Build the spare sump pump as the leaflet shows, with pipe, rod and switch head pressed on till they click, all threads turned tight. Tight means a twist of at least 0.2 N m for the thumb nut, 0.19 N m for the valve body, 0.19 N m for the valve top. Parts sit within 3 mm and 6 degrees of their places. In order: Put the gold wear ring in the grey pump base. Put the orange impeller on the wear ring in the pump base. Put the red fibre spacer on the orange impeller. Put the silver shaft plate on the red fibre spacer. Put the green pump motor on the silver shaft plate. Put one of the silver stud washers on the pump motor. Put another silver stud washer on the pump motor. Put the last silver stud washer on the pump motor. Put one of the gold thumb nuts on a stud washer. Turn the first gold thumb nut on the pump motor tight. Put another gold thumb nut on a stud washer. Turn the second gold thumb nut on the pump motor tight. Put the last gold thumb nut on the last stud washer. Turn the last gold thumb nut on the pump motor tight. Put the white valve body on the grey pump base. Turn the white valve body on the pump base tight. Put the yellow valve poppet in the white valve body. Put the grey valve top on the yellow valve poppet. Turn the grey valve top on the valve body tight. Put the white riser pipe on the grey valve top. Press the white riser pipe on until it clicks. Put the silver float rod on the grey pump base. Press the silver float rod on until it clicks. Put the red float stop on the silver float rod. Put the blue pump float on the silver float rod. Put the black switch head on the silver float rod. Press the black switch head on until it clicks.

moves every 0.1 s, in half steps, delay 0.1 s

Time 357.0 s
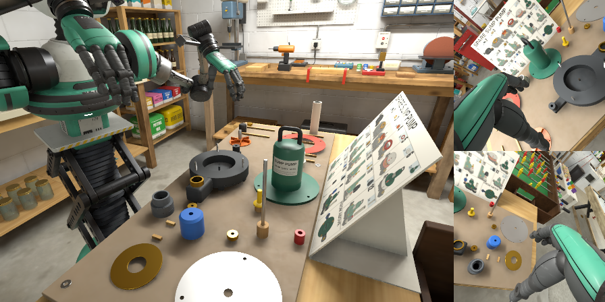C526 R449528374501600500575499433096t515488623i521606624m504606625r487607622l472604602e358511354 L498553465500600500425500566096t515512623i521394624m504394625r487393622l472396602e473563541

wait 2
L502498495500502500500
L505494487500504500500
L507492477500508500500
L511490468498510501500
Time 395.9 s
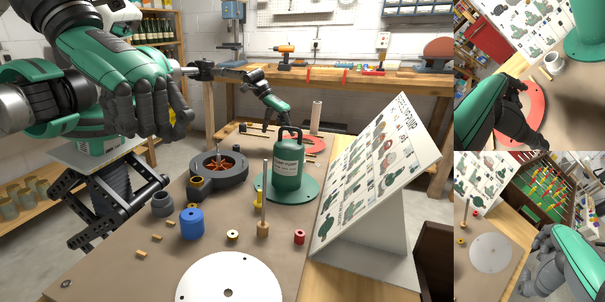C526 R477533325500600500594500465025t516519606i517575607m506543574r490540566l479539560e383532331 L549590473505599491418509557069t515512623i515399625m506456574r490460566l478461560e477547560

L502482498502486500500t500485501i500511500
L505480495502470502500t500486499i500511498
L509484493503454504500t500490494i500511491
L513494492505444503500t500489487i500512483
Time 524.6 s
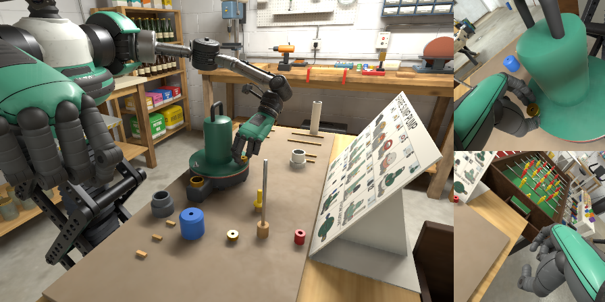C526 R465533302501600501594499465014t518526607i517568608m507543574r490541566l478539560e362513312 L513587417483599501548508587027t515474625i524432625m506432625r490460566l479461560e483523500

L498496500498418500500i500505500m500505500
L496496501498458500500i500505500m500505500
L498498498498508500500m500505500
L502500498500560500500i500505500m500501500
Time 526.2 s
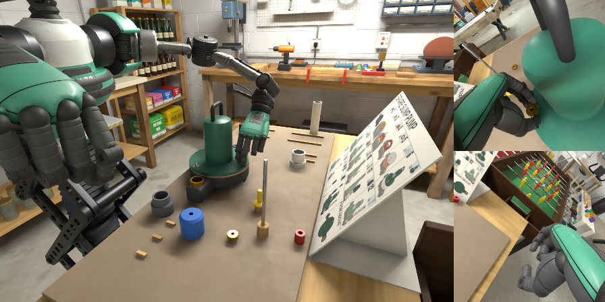C526 R465534302501600501594499465014t518526607i517568608m507543574r490541566l478539560e362514312 L513587417484599495514508599019t515474625i524441626m506439627r490460566l478461560e481520510

L500498500498508500500t502483496i499506498m500508496r500500498l500500498
L502500500500560500500t504473491i498510496m499512493r500500497l501500497e514512443
L502498498500592500500t504470488i498514494m499515492
L499498496500602500500t502472489r500500497l501499497
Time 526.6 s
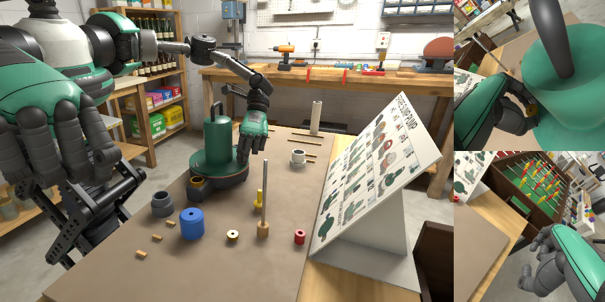C526 R465533302501600500594499465014t518526607i517568608m507543574r490541566l478539560e362513312 L513587417483599498533508594015t517470624i524441626m506439626r490460564l479461557e483522500

L497498496500602500500t499486496i498507498m500508497r500500499l500500499e507510359
L497498496502602500500t499501500i499500500m500499500r500500501l499500501
L497496496502556500500t499502500i499499500
L500498500502476500500t498502500i500499500m500498500r500500502
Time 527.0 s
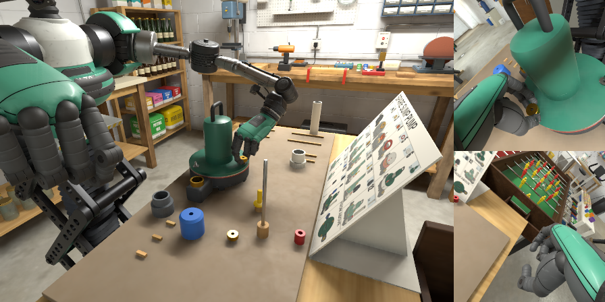C526 R465534302501600500594499465014t518526607i517568608m507543574r490541566l478539560e362513312 L512587416485599509587509549018t518473625i524440626m506439626r490460563l478461557e483524475

L503498504500420500500t498501500i500498500m500497501e511490616
L503498506500402500500t499501500i500497500m500496501
L501500506500398500500t499497500i500502500m500506500r500500502l501501502
L498498502498396498500i500501500m500507499e480478624
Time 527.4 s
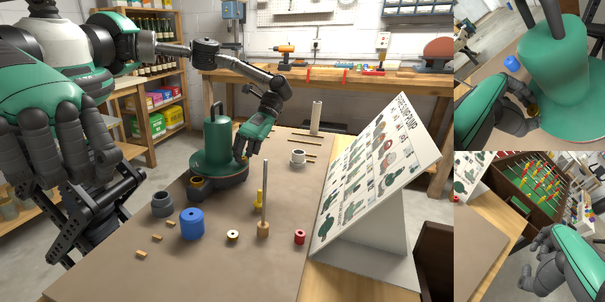C526 R465533302501600501594499465014t518526607i517568608m507543574r490541566l478539560e362513312 L513587417483598501548508587023t516475625i524437626m506436626r490460565l478460557e483522500

L498498500496418499500m500507499l501500502
L498498502498458500500t500491498i499504499m500504498
L498500500500510500500t502480494i498509497m500508495r500500497l500499498
L500500498500560500500t504472490i498512495m499512493
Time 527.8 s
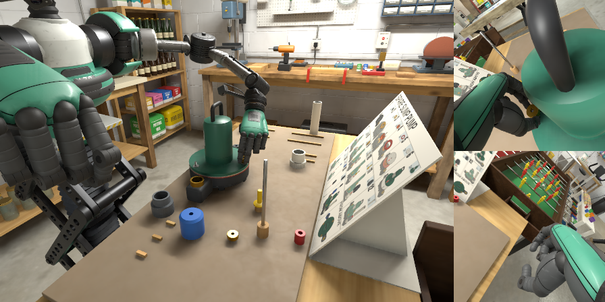C526 R465534302501600501594499465014t518526607i517568608m507543574r490541566l478539560e362514312 L513587417485599493505508600018t514473625i524440626m506440627r490460566l479461560e481520510

L499500496500592500500t503477492i498510496m499511494l501500497e521520400
L497498496500602502500t503476491i498511495m499512494r500500497l501500498
L497498496502602500500t502473490i498513495m500513494l501500498
L497498496502602500500t502472490i498514495r500500497l500500498
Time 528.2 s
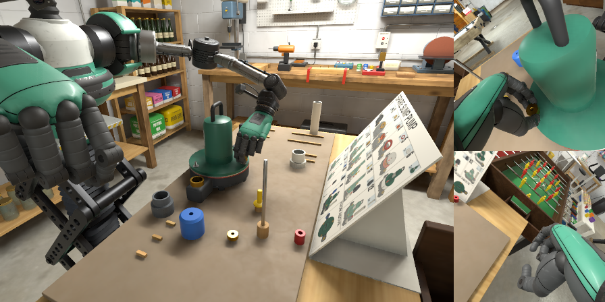C526 R466534302501600500594499465014t518526607i517568608m507543574r490541566l478539560e362514312 L513587417483598503565509575015t516470624i524440625m505441625r491460562l479460556e484524486

L495496497500580502500r499500497l500500498
L496496499502540502500l500500498
L498496500502512500500t501472489i497513495r500499497l500499498
L498496500
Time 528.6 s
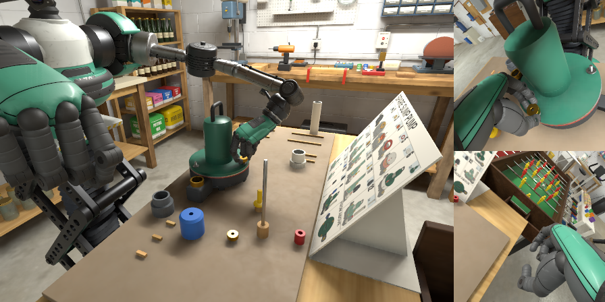C526 R466534302501600501594499465014t518526607i517568608m507543574r490541566l478539560e362514312 L512587417485598511592510539015t517471624i524441625m506441625r490460559l479460554e482525469

hold
Lt500485496i499507498m500506498
Lt501500500i501500500m500501500r500501501l500501501
L498498500t500501500i500499500m500499500
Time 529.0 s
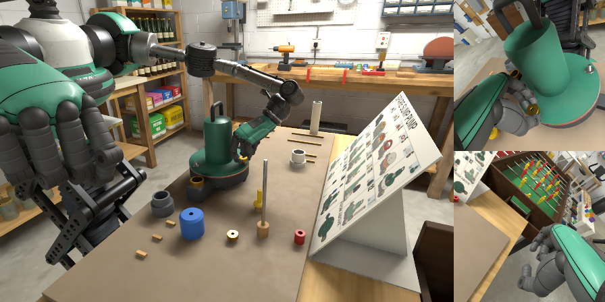C526 R466534302501600501594499465014t518526607i517568608m507543574r490541566l478539560e362514312 L512587416485598511592509538016t517472625i525440625m506441626r491459558l479460553e482525469

Lt500501500i500498500m500498500
Lt500501500i499498500
Lt500501500i500497500m500497500
Lt499502499i500495500m500494499r500500502l500500502
Lt498502499i500495500l500500503
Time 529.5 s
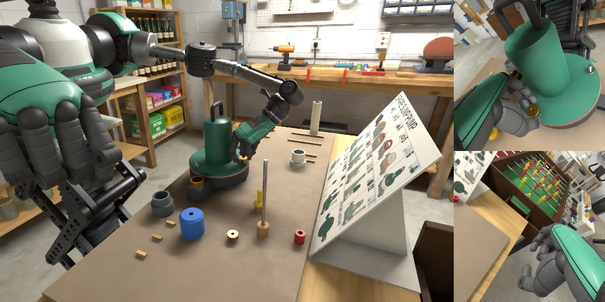C526 R465534302501600501594499465014t518526607i517568608m507543574r490541566l478539560e362514312 L512587416486598511592509538023t517475625i525436625m506437625r491460559l479460554e482525469

Lt498500500m500496500r499499504l500500503
Lt499498500i499498500r499499504l500500503
L502500502500478498500e509490535
L502500502500438498500r500500502l500500502
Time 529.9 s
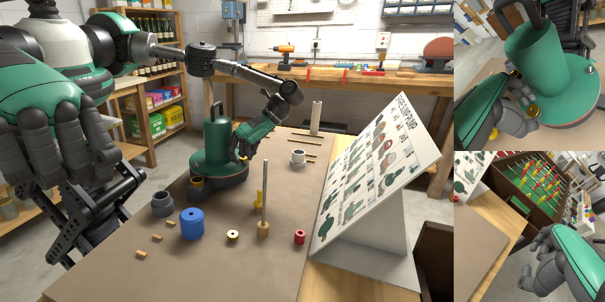C526 R465534302501600501594499465014t518526607i517568608m507543574r490541566l478539560e362514312 L512587416486598510589508544027t515475624i524433625m506433625r490460564l478460558e483524472

L503500504498408500500r500500502
L501498506498398500500l501500501e502490647
L501496504498398500500i500505500m500505500
L498496502498398498500r500500501e480476622
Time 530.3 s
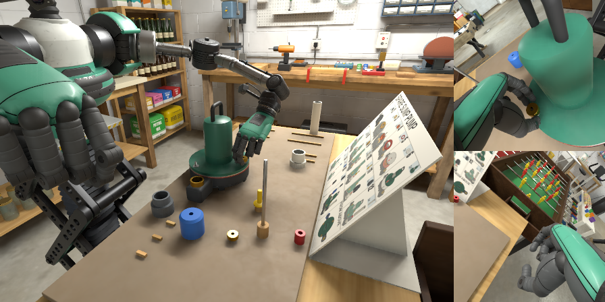C526 R465534302501600501594499465014t518526607i517568608m507543574r490541566l478539560e362514312 L513587417483598499539507592026t515474624i524433625m506434625r490460565l479461559e483522500

L498496500496420499500i500505500m500505500
L498496500496458501500i500505500m500505500
L500500500498508500500i500505500m500505500
L502502498500560500500i500505500m500506500
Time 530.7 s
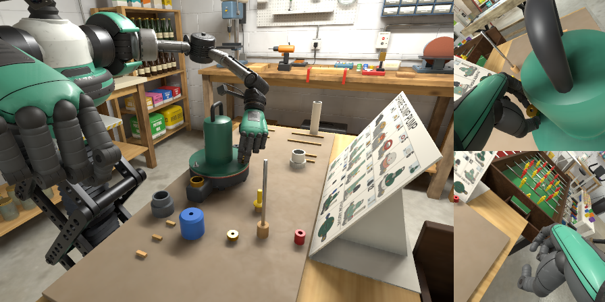C526 R465533302501600501594499465014t518526607i517568608m507543574r490541566l478539560e362514312 L513586417485599493509509599020t515474624i524439626m506439626r490460566l479460559e481520510

L499502496502592500500t500494499i499503499m500503498e521518398
L498502498502602502500t501483496i498508497m500507496r500500497l500500498
L498500498502602502500t501485496i499506497m500504496r500500498
L498498498500602500500t500492498i500501499m500499499r500500499l500500499
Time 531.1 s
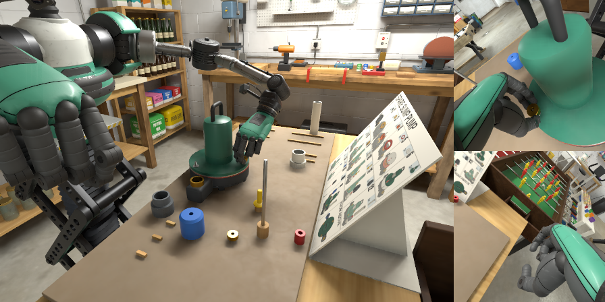C526 R465534302501600501594499465014t518526607i517568608m507543574r490541566l478539560e362513312 L513587416483598505572509569016t516472624i524440626m506441625r490460564l479460558e484524485

L498498500500558500500t499500500i500495500m500493501r500500502l500500501
L498498500502478500500t499502501i500494500m500492501e505490534
L500498502502420500500t499502501i499494500m500492501l500500501
L501498508500400500500t499501500i500497500m500496500l500500501
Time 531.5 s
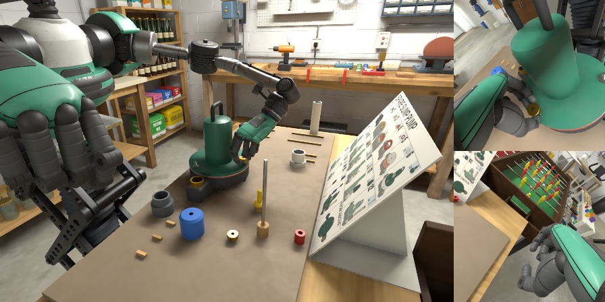C526 R466534301501600501594499465014t518526607i517568608m507543574r490541566l478539560e362514312 L513587416484598507577508564024t515474625i524434625m506434625r490460566l478460559e484524479

L501496506498398498500t500498500i500505500m500505500e489484639
L498498502498396498500i500505500m500505500
L498498500498418500500i500506500m500505500
L498496500496458501500i500506500m500505500
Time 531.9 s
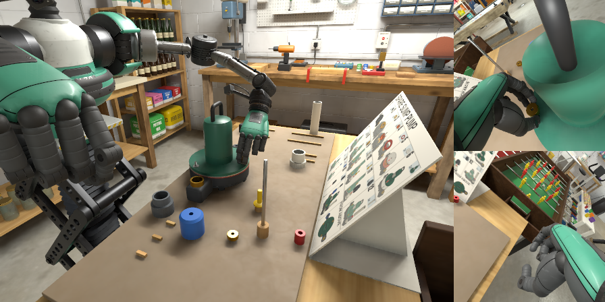C526 R465533302501600501594499465014t518526607i517568608m507543574r490541566l478539560e362514312 L513587417484599494509508599021t515473625i524437626m506437625r490460566l478460559e481520510

L500498498498508500500i500506500m500505500e501498494
L500500498500560500500i500501500m500506500e515510441
L500500498500592500500t501491498i499504498m500503498
L500502498500602500500t501480494i498509496m500506496r500500497l501500498
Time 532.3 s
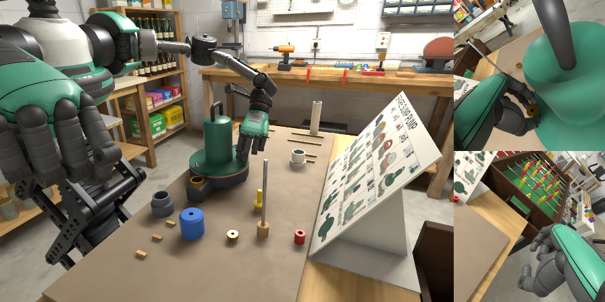C526 R465534302501600501594499465014t518526607i517568608m507543574r490541566l478539560e362513312 L513587416483598499541509591018t515473625i524440626m506440626r490460566l478460559e483522500

L498500498502602500500t500490498i499505499m500503498r500500499l500500499
L498498498502602500500t499502500i500500501m500500501r500500501l500500501e491502346
L498498498t499504500i500499500m500499501r500500502l500500501
L500498500502476500500i500498500m500498501r500500501l500500501
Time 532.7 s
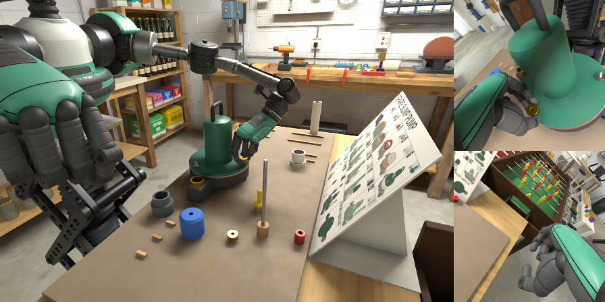C526 R465534302501600501594499465014t518526607i517568608m507543574r490541566l478539560e362513312 L512587416485598509587509548020t516474625i524439626m506440626r490460566l478461559e483524474

L503500506500420500500t499503500i500497500m500497500
L503500508498400498500t500503500i500497500m500496500e503490643
L501498506500396498500t500492500i499508499m500507499l501500500e490480637
L498496502498396500500t500492499i499508499m500506499
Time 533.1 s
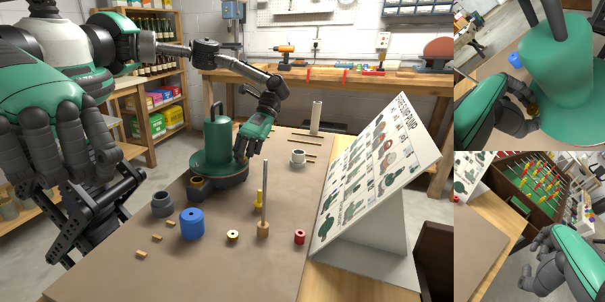C526 R466533302501600501594499465014t518526607i517568608m507543574r490541566l478539560e362513312 L513587417483599499539507592024t515476625i524438626m506437626r490460566l478461559e483522500

L498496500496420501500t500492499i500506499m500501499
L498498502498458500500t501493499i499504499m500504498
L500498500500508500500t503482495i498509497m500510496r500500498l500500498
L502498498500560500500t505473491i497513495m499515494r500500497e515512441
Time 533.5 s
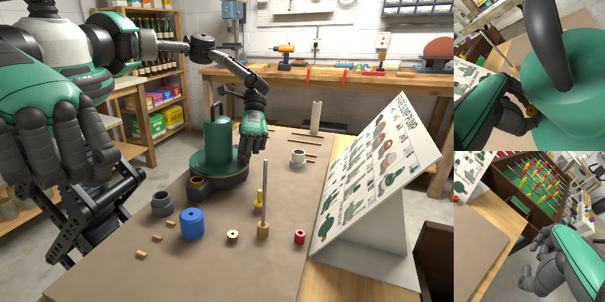C526 R465533302501600501594499465014t518526607i517568608m507543574r490541566l478539560e362513312 L513587417484599494510508599017t514472625i524441626m506439626r490460566l479460559e481521510

L499500496500590500500t504470488i497516493m499517492l501500497
L499498496500600500500m499516492r500500497
L497498496500602500500t500485496i498508498m500507497r500500499l500500499e509508357
L497498496502604502500t499501500i499500500m501499500r500500501l499500501
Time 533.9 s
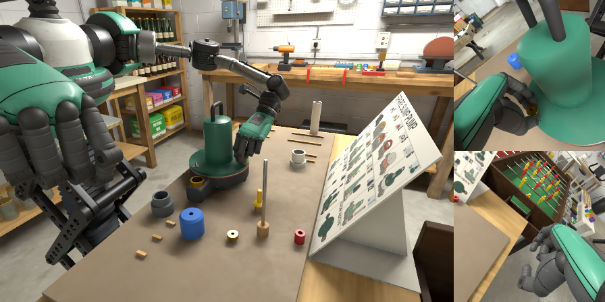C526 R465534302501600500594499465014t518526607i517568608m507543574r490541566l478539560e362513312 L513587417484599505572509569014t517471625i525441626m505441625r490460562l479460556e484524486

L498496498502558500500t499501500i499499500m501498501
L500498500502476500500t499502500i500499500m501497500
L503500504500420498500t499501500i500498500m500496500r500500501e512492620
L501500508498402500500t499501500i500497500m500496500
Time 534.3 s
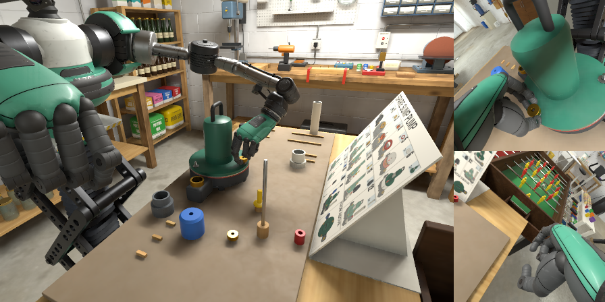C526 R465534301501600501594499465014t518526607i517568608m507543574r490541566l478539560e362513312 L513587416484599505570508571021t516474625i524438627m506438626r490460564l478460557e484524486

L501498506498398500500t499496500i499504499m500506500r500500502l501501502
L500498502500396498500i499504499m501506499e480476620
L498498500498418500500t499497499i500503499m501506499
L498498502496458501500t501491498i499504499m500504498
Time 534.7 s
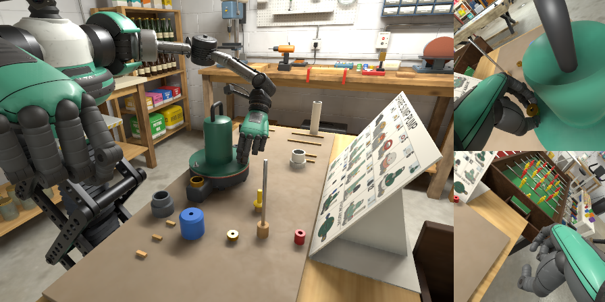C526 R465533302501600501594499465014t518526607i517568608m507543574r490541566l478539560e362513312 L513587416484599493508508599019t514474625i524440626m507439626r490460566l479461559e481520510

L500500500500510500500t503480494i499508497m499509495r500499498l500499498
L502500498502560500500t504470490i498513496m499514493r500500497l501500497
L500500498500592500500t504469488i497514494m499515492l501500497e521518400
L497498496500602500500r500500497l501499497
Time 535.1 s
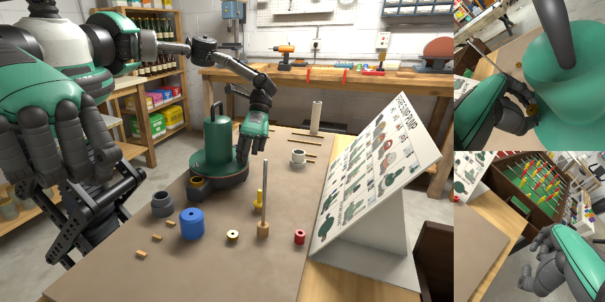C526 R465534302501600500594499465014t518526607i517568608m507543574r490541566l478539560e362513312 L513587417483599499541508591015t517470625i524441626m507439626r490460563l479461557e483523500

L497498496500604500500t502471489i497514494r500500497l501500497
L497498496502604500500i498515494r500500497l500500498
L497496496502580502500t499471489r500500497l500500498
L498496498502538502500
